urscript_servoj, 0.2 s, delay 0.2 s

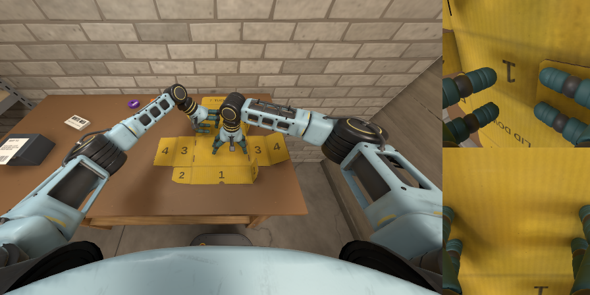R joints 74 20 -87 85 75 -87 -25, 479 -37 885, 0 0 -100, -1 100 0, 112, tips 18 -66 131, 19 66 131, -19 67 131, -19 -66 131. L joints 62 19 -62 57 92 -71 -64, 585 30 898, 0 -62 -79, -1 79 -62, 33, tips 19 26 112, 19 -23 111, -19 -23 111, -19 24 112. Torso joints 713. Base. Head 0 55. Camera 123 0 1402, 57 0 -82, 0 -100 0
servoj([1.2915, 0.3411, -1.5098, 1.4874, 1.3085, -1.5157, -0.4383]) # right
rq_move(0) # right
set_thumb([0.018, -0.066, 0.131]) # right
set_index([0.019, 0.066, 0.131]) # right
set_middle([-0.019, 0.067, 0.131]) # right
set_ring([-0.019, -0.066, 0.131]) # right
servoj([1.0795, 0.3367, -1.0747, 0.9995, 1.6024, -1.2377, -1.1148]) # left
rq_move(180) # left
set_thumb([0.019, 0.026, 0.112]) # left
set_index([0.019, -0.023, 0.111]) # left
set_middle([-0.019, -0.023, 0.111]) # left
set_ring([-0.019, 0.024, 0.112]) # left
set_torso([0.713])
set_base([0.000, 0.000, 0.0000])
set_head([-0.0020, 0.9627])

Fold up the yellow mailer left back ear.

servoj([1.2932, 0.3348, -1.5349, 1.4706, 1.3159, -1.4934, -0.4465]) # right
rq_move(24) # right
set_thumb([0.018, -0.062, 0.133]) # right
set_index([0.019, 0.063, 0.132]) # right
set_middle([-0.019, 0.063, 0.132]) # right
set_ring([-0.019, -0.061, 0.132]) # right
servoj([1.1530, 0.4808, -1.0587, 1.1212, 1.6818, -1.3371, -1.0767]) # left
rq_move(165) # left
set_thumb([0.019, 0.029, 0.112]) # left
set_index([0.019, -0.028, 0.113]) # left
set_middle([-0.019, -0.029, 0.113]) # left
set_ring([-0.019, 0.029, 0.112]) # left
set_base([0.000, 0.000, 0.0001])
set_head([-0.0045, 0.9616])
